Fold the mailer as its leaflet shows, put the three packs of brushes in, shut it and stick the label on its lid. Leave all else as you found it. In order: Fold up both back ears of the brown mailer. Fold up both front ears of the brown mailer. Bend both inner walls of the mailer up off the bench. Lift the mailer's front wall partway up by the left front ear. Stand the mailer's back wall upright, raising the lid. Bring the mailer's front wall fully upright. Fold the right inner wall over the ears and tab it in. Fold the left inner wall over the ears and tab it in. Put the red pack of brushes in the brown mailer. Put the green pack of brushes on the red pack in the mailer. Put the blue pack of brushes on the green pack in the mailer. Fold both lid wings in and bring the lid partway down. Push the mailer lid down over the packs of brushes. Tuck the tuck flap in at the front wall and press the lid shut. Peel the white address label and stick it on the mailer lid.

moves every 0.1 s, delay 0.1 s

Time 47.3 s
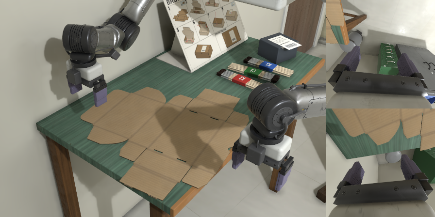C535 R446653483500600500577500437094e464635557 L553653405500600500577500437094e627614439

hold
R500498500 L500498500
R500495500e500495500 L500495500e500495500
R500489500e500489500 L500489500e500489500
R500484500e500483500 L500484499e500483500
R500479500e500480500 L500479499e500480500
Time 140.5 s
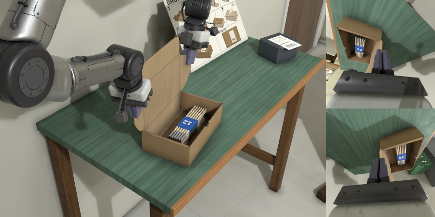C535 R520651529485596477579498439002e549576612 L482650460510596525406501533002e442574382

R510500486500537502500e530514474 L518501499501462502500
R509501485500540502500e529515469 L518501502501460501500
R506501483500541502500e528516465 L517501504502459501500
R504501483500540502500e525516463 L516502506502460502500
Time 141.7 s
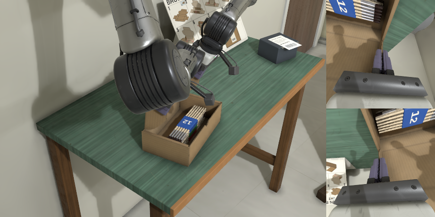C535 R525652513468593518448499414002e576591575 L498652465467593517456501410002e497578384

R512511495509500517500 L511512493509501517500
R514514494511498519500e503503483 L512515492509502519500
R514517494512498521500e500506479 L512518491510502522500
R513519495513498522500e497508474 L511520492511502523500
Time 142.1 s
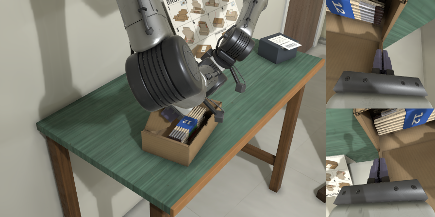C535 R529657510447579531447497416002e578591568 L503656463445579528458502409002e501577385

R511519496513498521500 L509521493511502522500
R509518497512498519500 L507520495510502520500
R506515498510498515500 L504516497507501516500
R504510499507499510500 L502511498505501511500
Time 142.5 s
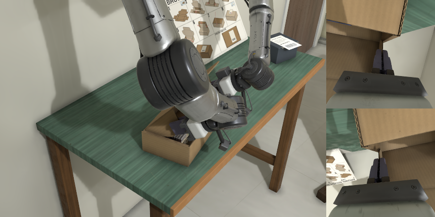C535 R534664508425552542450497413002e576595557 L507664460425552541454502411002e505584395

R502505500504499506500 L500507498502501506500
R501503500 L500504499501500503500
hold
hold
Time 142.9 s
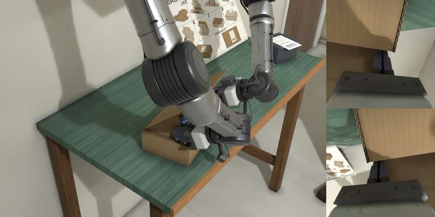C535 R535667508420541544452499413002e574597551 L508667459420541544452501412002e506587401

hold
L499501499500500500516
hold
hold
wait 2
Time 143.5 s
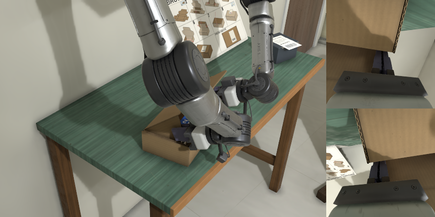C535 R535668508420541544452499412002e574597550 L508667459420540544453501412007e506587402

hold
hold
hold
L508495495499500499500
L521486485498500497500
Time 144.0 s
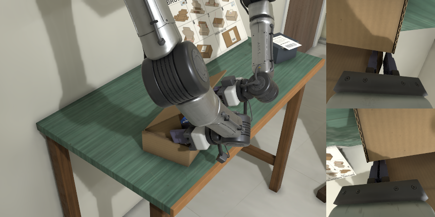C535 R535668508420541544452499412002e574597551 L508667459420540544453501412018e506587402

L523478471495500492540
L511472458491501484540
L495471456485504478540
L486472464480510475540
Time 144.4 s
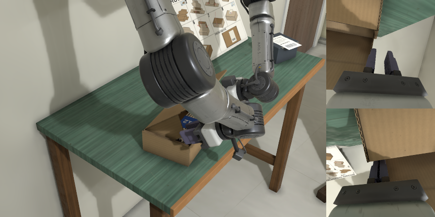C535 R535668508420541544452499412002e574597551 L514658446428557539452500412029e506578389

L482475480477517474540e456463453
L480478495475523476540e453477469
L480481505476526478539e454491483
L481483507476527478500e454501493
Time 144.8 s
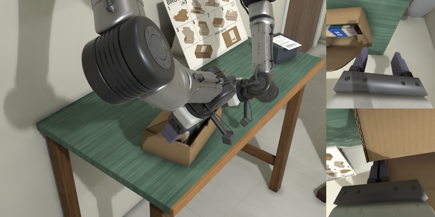C535 R535668508420541544452499412002e574597551 L507648438463589527430493429065e489563369

L481484506476527478500e455510502
L482490514481529477500
L481499526486531474500
L480507536491532473500
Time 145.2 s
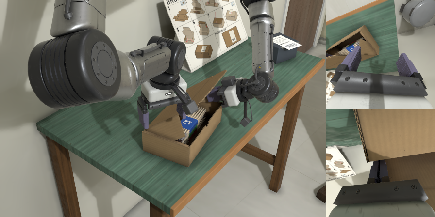C535 R535668508420541544452499412002e574597551 L499642443502600505406503465090e470566369

L479513543495532472500
L479517548497533471500e464544555
L477518552498534469500e466544567
L479518555498533468500e469541576
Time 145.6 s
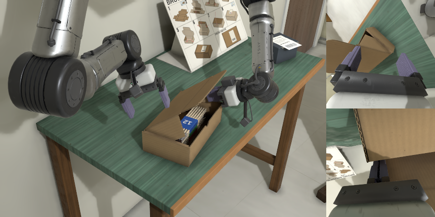C535 R535668508420541544452499412002e574597551 L490647461539591487409541509090e453583387

L492517555499526475500
L511517552499518483500
L530519547499509492500
L539521540
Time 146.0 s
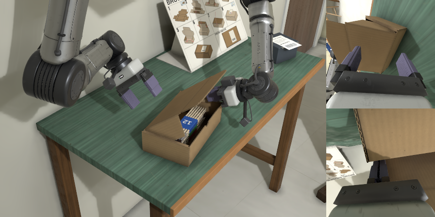C535 R535668508420541544452499412002e574597551 L488654481558575469433566534090e446598417

L539523526
L532524512
L520519501
R499500499500500501516 L511511497
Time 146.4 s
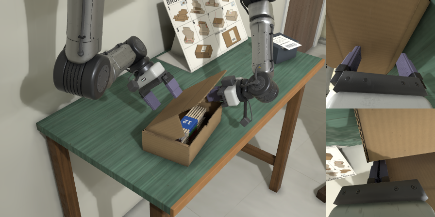C535 R535668508420541544452499413002e574597551 L504665493559574467435567535090e456604432

L503505497
hold
R500500500
hold
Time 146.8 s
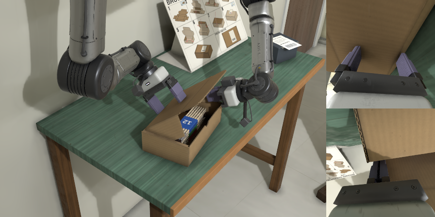C535 R535668508420541544452499413007e574597551 L506667492559574468435567535090e458604433

hold
R502498499
R509495495
R517491491499500499522
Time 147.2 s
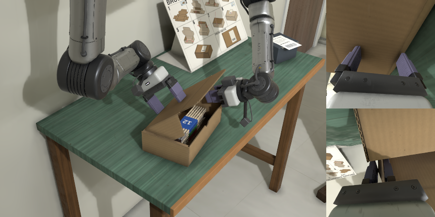C535 R535667508420540544452499413018e574597551 L506666492559574468435567535090e458604433

R525487487499500498500
R530484485498500496500
R532482484496499492500 L501500500
R532482483495499489500e518489505
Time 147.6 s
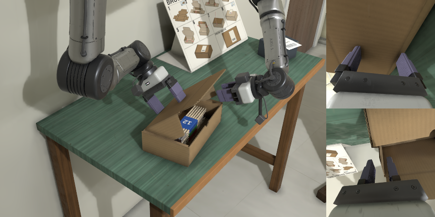C535 R546661502422545543452499412036e580594549 L506666492559574468435567535090e458604433

R529483480493499486500e516489503
R524484474492500483500e515489500
R520485469490500481500 L501502499502500502500
R516488464489500480500 L503504498503500505500
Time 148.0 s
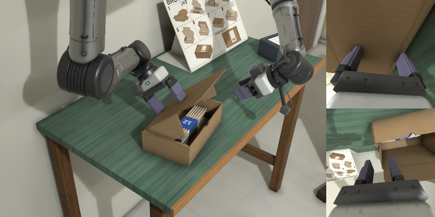C535 R557654492434566536452500412040e587589550 L506666492559574468435567536091e458604433

R512490462489500479500 L504506498505500509500
R506492462489500479500 L504507498507500513500
R497496463489500480500 L504508497509500516500
R489501465490500482500e492506482 L504509497509500517500
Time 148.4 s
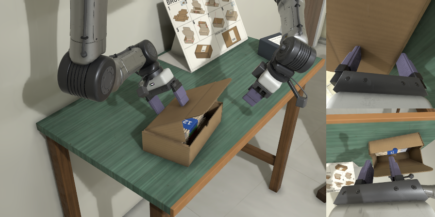C535 R561650477457587523452500412040e591586545 L507668492547584474426554540091e459604431

R483508472492500485500e486509484 L503510498509500517500
R482515482494500489500 L502510498508500515500
R481523494496500493500 L502509499507500512500
R482528502 L501509499505500508500
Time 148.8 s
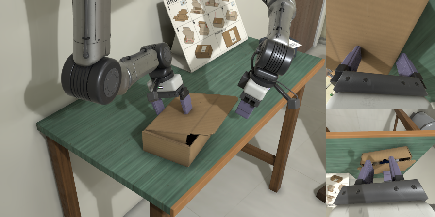C535 R555655466475596513452499412040e586589538 L508672491528595485417532545090e462604427

R484529507499500499500 L501508499503500505500
R487526507 L500506499501500503500
R489521507 L500504499
R491515504
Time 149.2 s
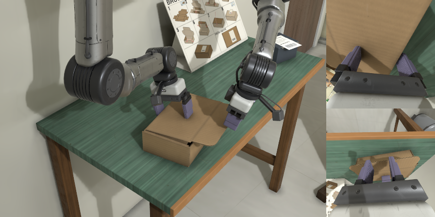C535 R548666469477597512452499412040e581593537 L508674491522597488415525546091e464604426

R495508502e493505501
R498504501
hold
hold
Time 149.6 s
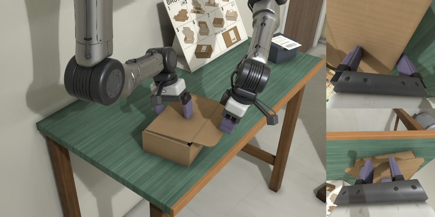C535 R546670470477597512452499412040e578595538 L508674491522597488415525546090e464604426

hold
R501511500 L501500500502501503500
R501522501 L502498501502501504500
R501528501 L502498500501500503500
R500528501
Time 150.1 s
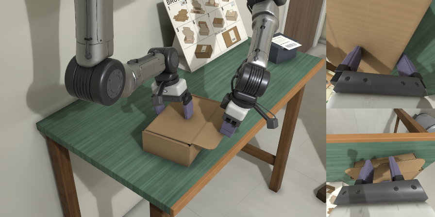C535 R547674470477597512452499412040e577595536 L509674491519598490415522547090e464604426

R499528502 L500500500500500500500
R500528502 L498501501500500499500
R498521502 L498499501498500496500
R496513502 L498497501496500493500
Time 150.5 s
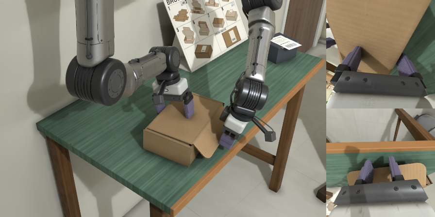C535 R547685470477596512452499412040e572597532 L509674491519598490415522547091e465604426

R491503504e493503504 L498494501493500488500
R488497506e495503509 L498493501491500483500
R485488508e500502513 L498492502489500480500
R485481508 L499492502489500478500
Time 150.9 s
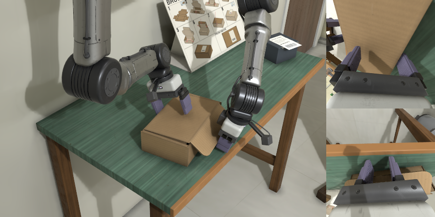C535 R545687471477597512452499412040e570598533 L508672491534592481419539544092e462604428

R487476507 L499492501489500478500
R488475507 L498493501489500480500
R487476507 L498495501491501484500
R486481507 L499496501494501488500
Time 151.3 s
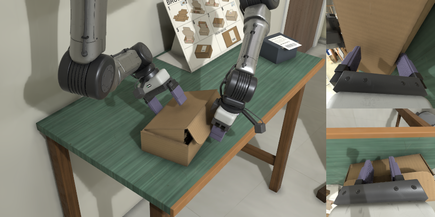C535 R540678474477597512452499412040e573597539 L506669492559574468435567536091e458605434

R484488508 L501498500497500493500
R483493509e494503509 L502500499499500498500
R486497507 L504502498502500505500
R491499504 L506504497506500511500
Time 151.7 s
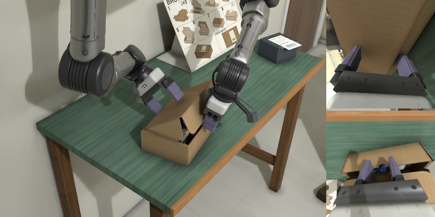C535 R534672477477597512452499412040e573597542 L505668493566566464442575532091e458605436

L507505496508500514500
L506506496508501515500
R499498500 L506508495508501515500
R500497499 L507510495508500515500
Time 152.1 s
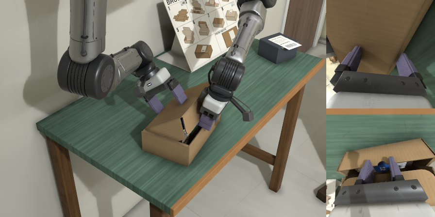C535 R533673478477597512452499412040e572598543 L506668493553579471431561539091e459604432

R502496497 L507512494508500515500
R509495493 L505510496507500515500
R518492490 L503507497507500514500
R523487488 L503506499507500513500
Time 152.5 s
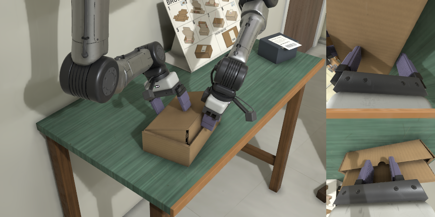C535 R534672477477597511452499412040e573597542 L508671492539589479422545543090e461604429

R524480487e514493495 L503506498507500513500
R520477489e512493497 L502507499507500513500
R512485494e508496498 L501506499506500512500
R505495498 L501505499505501510500
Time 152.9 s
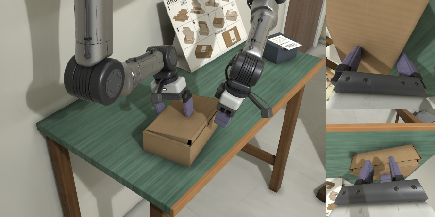C535 R543664472477597511452499412040e579594540 L509673491520597489415523547090e464604427

L501503499504501506500
L500500499502500503500
L499488499
L497474500501500502500
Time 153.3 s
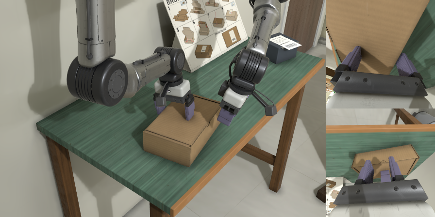C535 R545663471477597512452499412040e580594540 L509674491511599494413512548090e466604425

L495463497502500503500
L495461493503500505500
L495467490503500506500
L496476491503500506500
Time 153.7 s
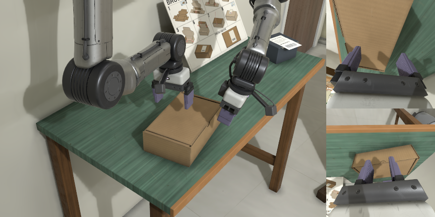C535 R545663471477597512452499412040e580594540 L507663490508600496413509548090e464603421

L497487494502500505500
L499494497
R500500500
hold
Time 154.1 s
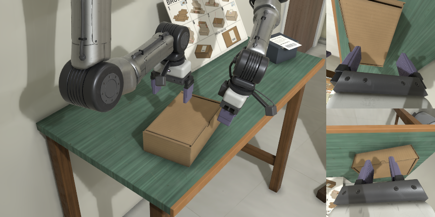C535 R545663471477597512452499412040e580594540 L506654487500600500412500548090e464601417

L500500500
hold
B500500499
B500499491
B500496476
B499494458
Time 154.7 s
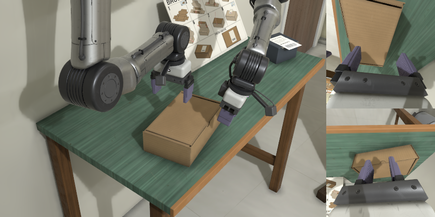C535 R544663471477597512451499413040e580594540 L506654487500600500413500549090e463601417

B499492444
B500490435
B500490432
B500490434
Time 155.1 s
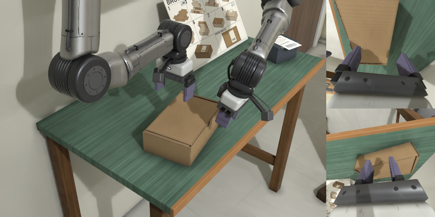C535 R543663469479597515439499421040e589594531 L507654490500600500421500562090e455601428

B501492441
B501493453
B500496469
hold
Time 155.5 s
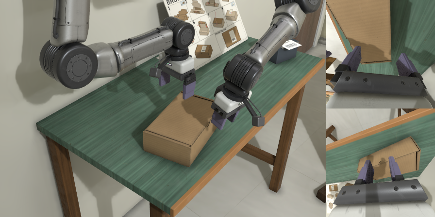C535 R541663467482597519426499433040e596594520 L509654494500600500433500574090e447601442

hold
hold
hold
hold
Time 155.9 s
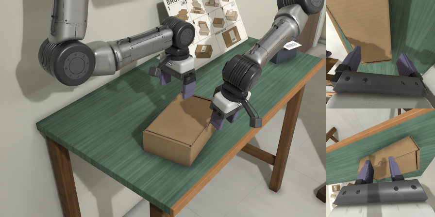C535 R540663466482597519425499434040e597594519 L510654494500600500435500576090e446601443

hold
R512500515504496499490 L499500499500499500460
R524500531507492497500 L499500498500498500460
R535500543510490496500e522494533 L500501498500497500460
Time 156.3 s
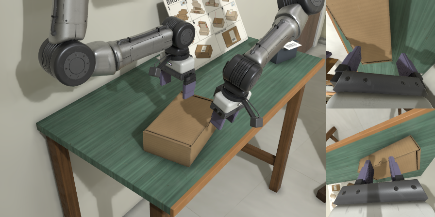C535 R542663468482596520426501433040e598593520 L509654494500600500434500575090e446601443

R537500548512489496500e522492537 L499501498500497500500
R539500550513488496500e523489538 L497501496500496500460
R540500551513487495500e522486537 L498500496500496500460
R540500550513487495500e521484537 L498500496500496500460
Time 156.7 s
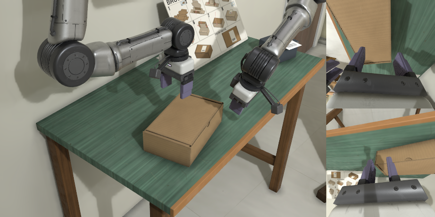C535 R557663487484593533438516423030e608590535 L509654493500600500431500572067e446601441

R539500551513487496500e519483536 L498501497500495500460
R539500551512488496500e518482535 L497501496500495500460
R540499551512488495500e517481533 L497501495500495500460
R539499550513488495500e515480530 L497501495500495500500
